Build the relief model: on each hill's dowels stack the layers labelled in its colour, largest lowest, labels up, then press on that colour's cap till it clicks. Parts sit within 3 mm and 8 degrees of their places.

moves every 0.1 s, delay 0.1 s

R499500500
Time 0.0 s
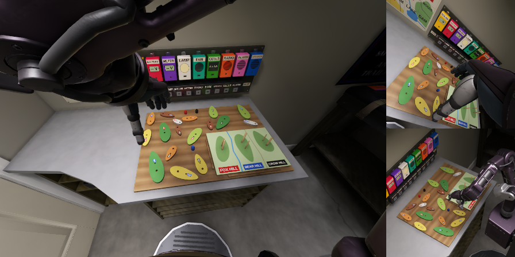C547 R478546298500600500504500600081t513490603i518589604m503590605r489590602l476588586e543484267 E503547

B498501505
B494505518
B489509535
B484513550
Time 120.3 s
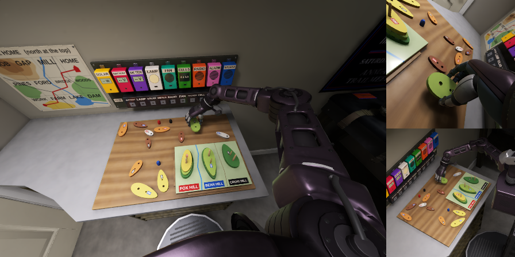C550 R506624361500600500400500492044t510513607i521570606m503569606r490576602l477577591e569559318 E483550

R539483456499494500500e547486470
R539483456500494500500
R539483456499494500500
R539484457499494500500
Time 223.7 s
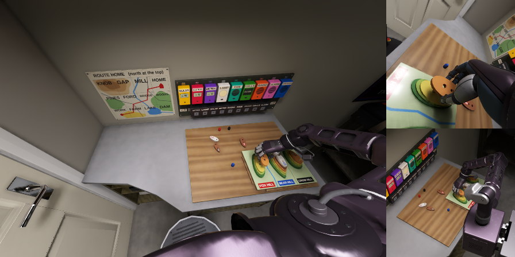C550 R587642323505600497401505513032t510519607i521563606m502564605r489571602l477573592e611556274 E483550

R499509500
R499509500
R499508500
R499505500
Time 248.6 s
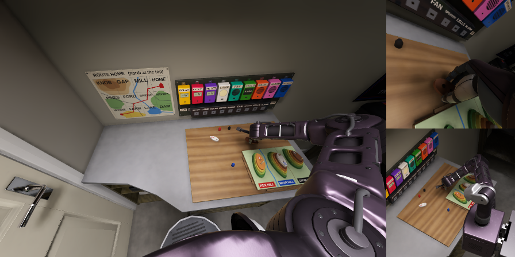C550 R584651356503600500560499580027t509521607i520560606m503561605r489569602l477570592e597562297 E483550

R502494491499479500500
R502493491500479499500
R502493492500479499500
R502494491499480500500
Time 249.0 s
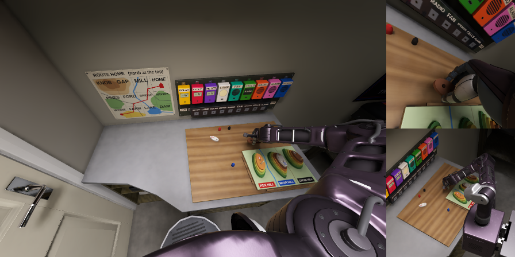C550 R585649353503600500538499593027t509521607i520560606m503561605r489569602l477570592e603560289 E483550

R502494491499479500500
R502494490499479500500
R501493490499479500500
R501493490499480500500
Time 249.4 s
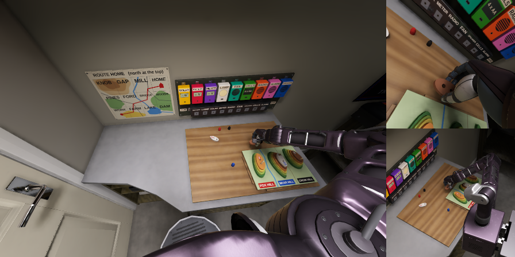C550 R586647349504600499506500600027t509521607i520560606m503561605r489569602l477570592e607559282 E483550

R501494490499480499500
R501494490499479499500
R501494489499479499500
R501493489499479499500
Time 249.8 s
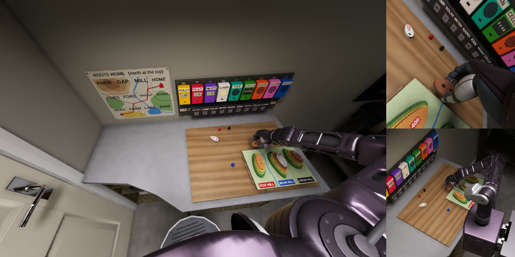C550 R587644345505600499477502597027t509521607i520560606m503561605r489569602l477570592e610557276 E483550

R500494489499479499500
R500494489499479500500
R499494488499478500500
R499493488499478499500
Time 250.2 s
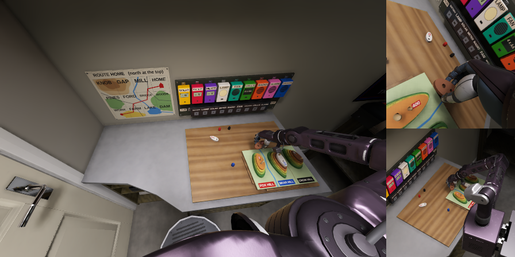C550 R588642341505600499451503587027t509521607i520560606m503561605r489569602l477570592e611557272 E483550

R497493488499478499500
R497493487498479500500
R498494487498479500500
R499496487499479500500
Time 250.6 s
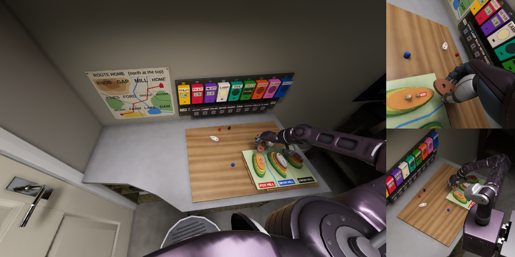C550 R587639336506600499428505569027t509521607i520560606m503561605r489569602l477570592e612556269 E483550

R499498487499479499500
R498499486498479499500
R498499486498479499500
R498499486498479500500
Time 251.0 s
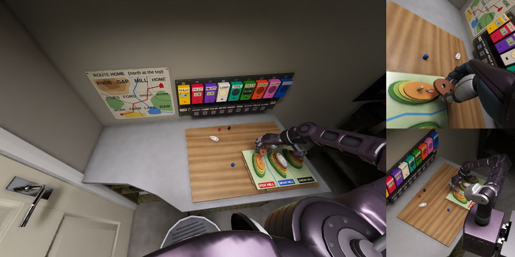C550 R587639331507600499411507545027t509521607i520560606m503561605r489569602l477570592e612556268 E483550

R498499486498479500500
R498499486498480499500
R497500487498481499500
R498502491499487499500
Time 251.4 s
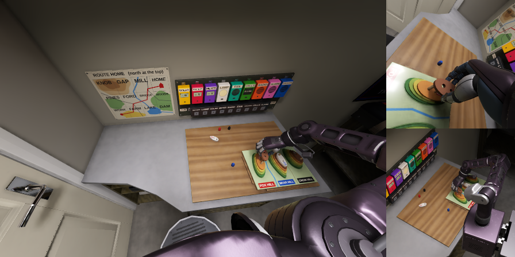C550 R587638325508600499402508518027t509521607i520560606m503561605r489569602l477570592e612556269 E483550

R498504496499494500500
R499505498500498500500
R499505499500499500500
hold
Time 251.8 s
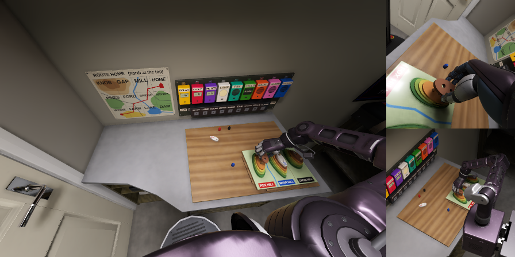C550 R587640324508600499401508508027t509521607i520560606m503561605r489569602l477570592e612557271 E483550

hold
hold
R499500499499503500500
R499501499497505500500
R499501499497505500500
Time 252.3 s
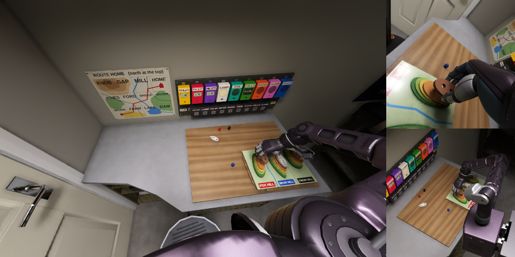C550 R587641323508600499401508509027t509521607i520560606m503561605r489569602l477570592e611557271 E483550

R499502499498503500500
R499504499
R499506500
R499507500
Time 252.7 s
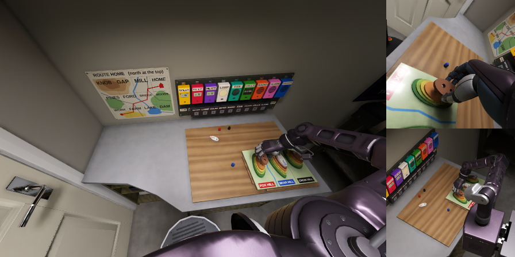C550 R587642323508600495401508514027t509521607i520560606m503561605r489569602l477570592e611557272 E483550

R499508500
R499509500
R499509500
hold
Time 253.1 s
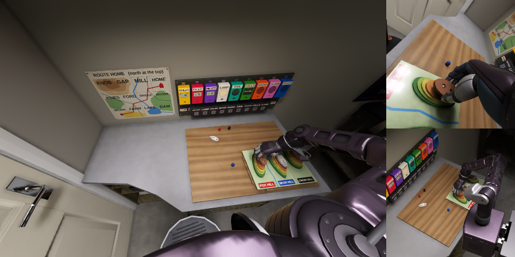C550 R587645323508600495401508514027t509521607i520560606m503561605r489569602l477570592e610557275 E483550

hold
hold
R499503499
R499507499
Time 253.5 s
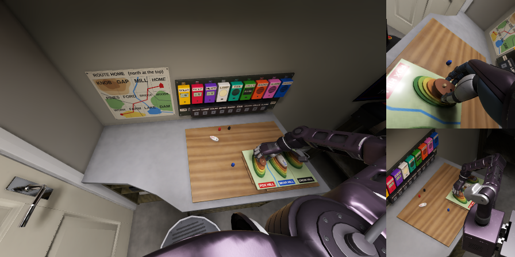C550 R587647323508600495401508514027t509521607i520560606m503561605r489569602l477570592e610558276 E483550

R499508500
R499506500
hold
hold
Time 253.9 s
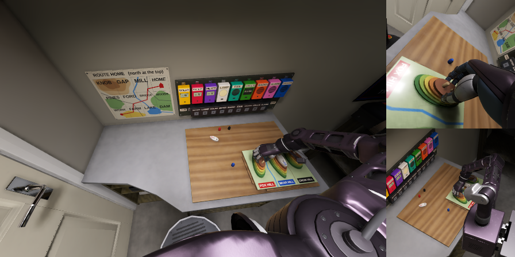C550 R587650323508600495401508514027t509521607i520560606m503561605r489569602l477570592e609558277 E483550

hold
Rt497491499i501509500m500508500
Rt496484498i500510500
Rt497482498i500510500m500508500
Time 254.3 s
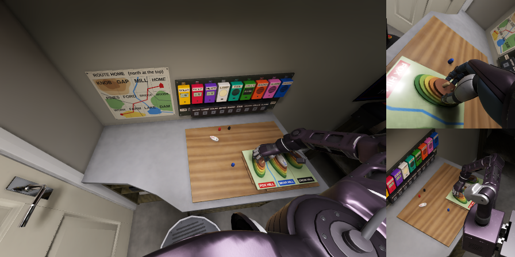C550 R587650323508600495401508514029t509521607i520561606m503562605r489569602l477570592e609558278 E483550

Rt498484497m500506500
Rt499496498i499501499m500502500
Rt500504499i498499499m500499500
Rt500507500i498498499
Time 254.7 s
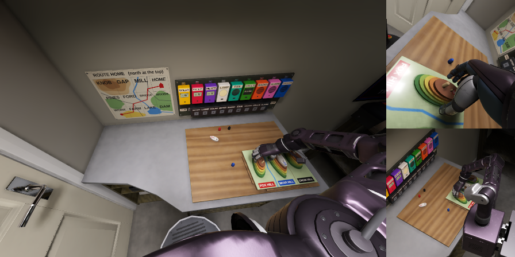C550 R587650323508600495401508514056t505502604i520570606m503571605r489569602l477570592e609558278 E483550

Rt500506500
Rt500504500
hold
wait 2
R499484499t507489501i500511500m500510500r500511500l500511497
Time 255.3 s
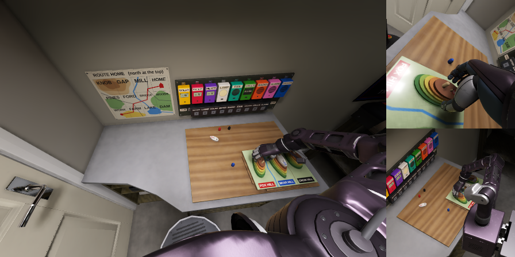C550 R587650323508600495401508514046t505510604i518568605m503569605r489569602l477570592e609558278 E483550

R498471500
R496470501500501500500m500508500
R493479504500502500500
R482489514500504500500
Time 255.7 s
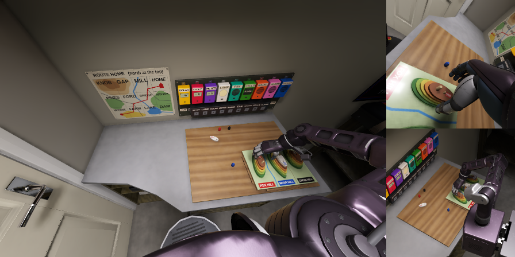C550 R587642324508600496401508514066t512501605i518579605m503578605r489579602l477580589e611557272 E483550

R470495525501506501500
R460500533502508501500
R455502537502509502500
R454504537502509502500
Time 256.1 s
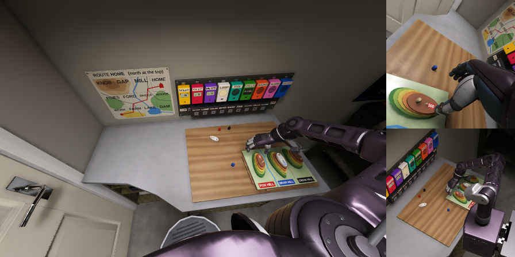C550 R576639332507600496403507522068t512499605i518579605m503579605r489579602l477581589e609557278 E483550

R454505537502509502500
R454506537502509502500
R454505538502510502500
R454505537502510502500
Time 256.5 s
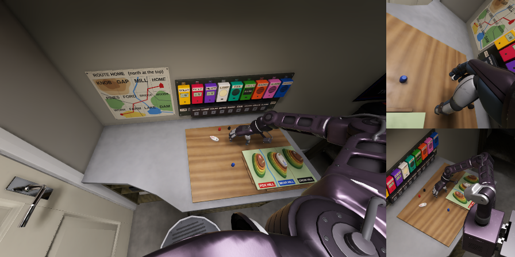C550 R558641347504600498406504534068t512499605i518579605m503579605r489579602l477581589e600559293 E483550

R455505536502509501500
R460504532502508501500
R467503527502507501500
R477502518501505501500
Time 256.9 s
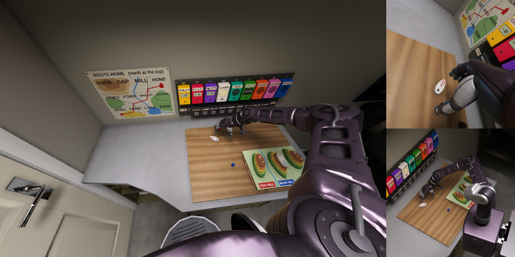C550 R541643362501600499411502546068t512499605i518579605m503579605r489579602l477581589e588562305 E483550

R485501511501503501500
R493500505
hold
hold
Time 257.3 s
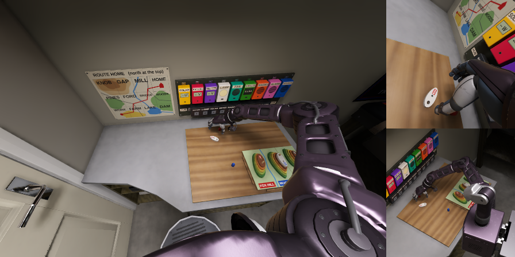C550 R534644368500600500414500550068t512499605i518579605m503579605r489579602l477581589e582564310 E483550

hold
hold
R499511499
R499522499e492514502
R500530498
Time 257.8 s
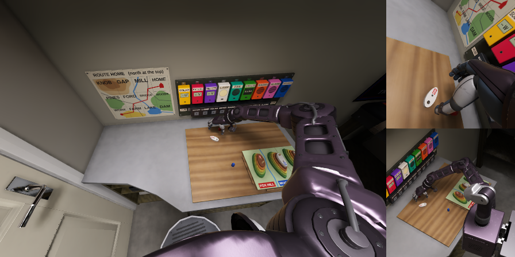C550 R534647368500600500414500550068t512499605i518579605m503579605r489579602l477581589e582565310 E483550

R500530499
R500528498
R500523498
R499517498
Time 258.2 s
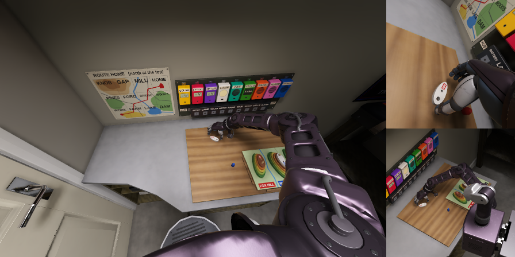C550 R534659368500600500414500550068t512499605i518579605m503579605r489579602l477581589e578574310 E483550

R499512499
R499508499
R499505499
hold
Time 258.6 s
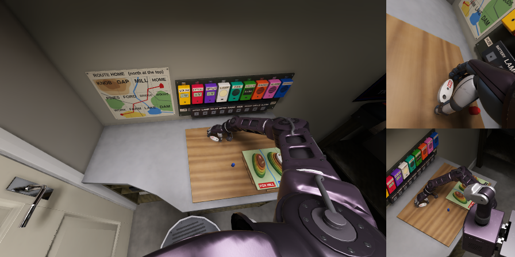C550 R534664368500600500414500550068t512499605i518579605m503579605r489579602l477581589e575579310 E483550

hold
hold
Rt500504500i500494500m500495500r501494500l500488503
R500500499
Rt500504500i500495500m500495500r500495500
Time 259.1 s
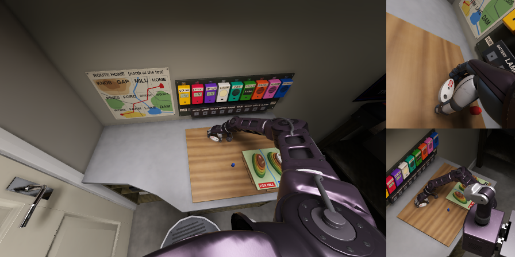C550 R534664368500600500414500550063t513501605i518576605m503577605r490576602l477574591e575580310 E483550

R499500499t500504500i500495500m500495500r500495500l500495500
Rt500504500i500495500m500495500r500495500
Rt500504500i500495500m500495500r500495500l500497500
Rt500499500i500495500m500495500r500495500l500496500
Rt500502500i500498500m500499500r500496500l500501500
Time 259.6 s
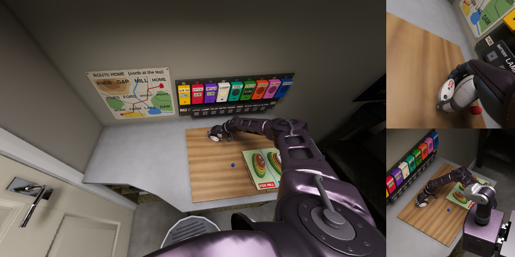C550 R534665368500600500414500550053t513505605i518570605m503571605r490570602l477566592e575580310 E483550

Rt500511500i500496500m500499500l500502500
Rt501520499i500494500m500498500
Rt501520498i499492499m500496499
Ri499490499m501493499r500498500l500498500
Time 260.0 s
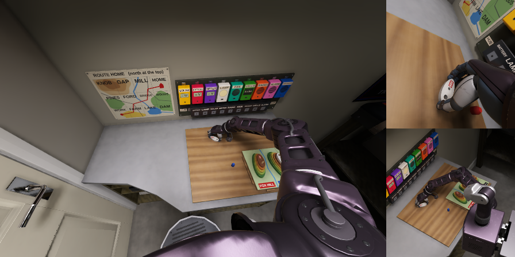C550 R534665368500600500414500550050t512507605i518568605m503570605r490565602l477566592e575580310 E483550

Ri499488499m501490499r500497500e502506496
Rl500498500e504511493
Ri499490499e504514491
Re503514491
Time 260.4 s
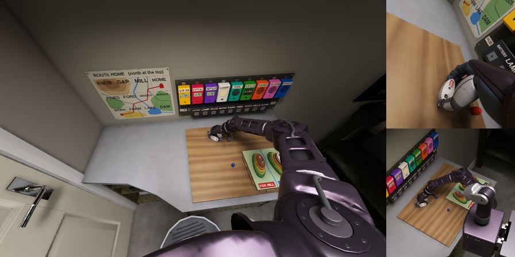C550 R534665368500600500414500550048t513509605i519567606m502570606r490563602l477565592e576582308 E483550

Re502515491
Re501516490
Re500517490
Re498517490
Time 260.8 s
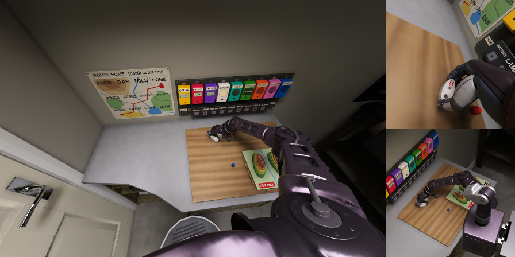C550 R534665368500600500414500550048t513509605i519567606m502570606r490563602l477564592e576588305 E483550

Re497517490
Re496518490
Re494518490
Re492518490
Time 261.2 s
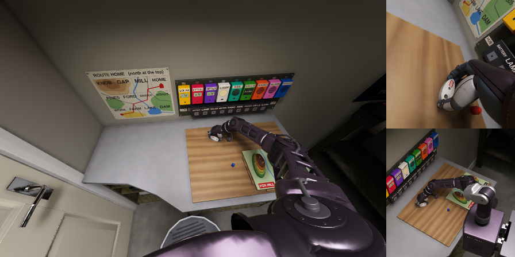C550 R534665368500600500414500550048t513509605i519567606m502570606r490563602l477564592e576594301 E483550

Re490518491
Re488519491
Re486519492
R499498499e486517492
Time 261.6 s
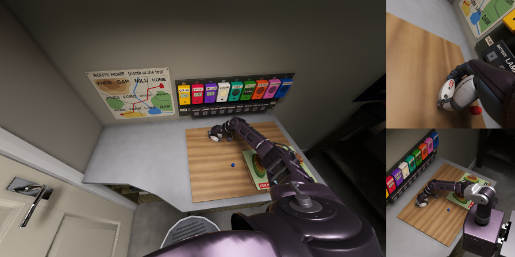C550 R534665368500600500414500550048t513509605i519567606m502570606r490563602l477564592e572602297 E483550

R500490499e495509494
R502482499500501499500
R508480496500505499500
R515483493500509500500
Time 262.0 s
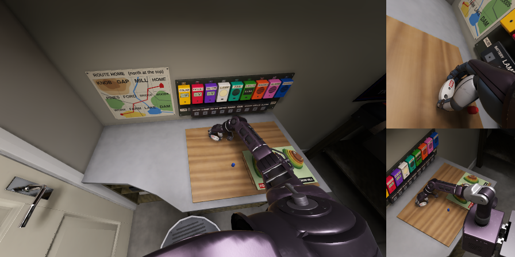C550 R535661367500600500414500551048t513509605i519567606m502570606r490563602l477564592e570606294 E483550

R525485487500514500500
R533484483500518500500
R536484479500520500500
R536484477500521501500t500518497i498491498m502491498
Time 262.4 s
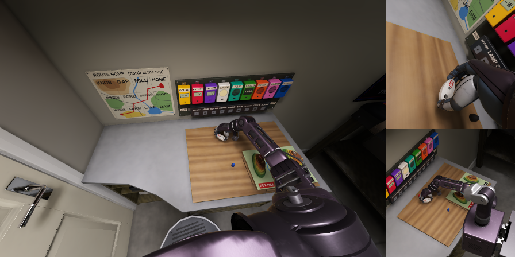C550 R544655363501600500424501565048t513509605i519567606m502570606r490563602l477564592e581604286 E483550

R536485476500521500500
R535485475500521500500
R533485473500521500500
R532485471500520500500e521489463
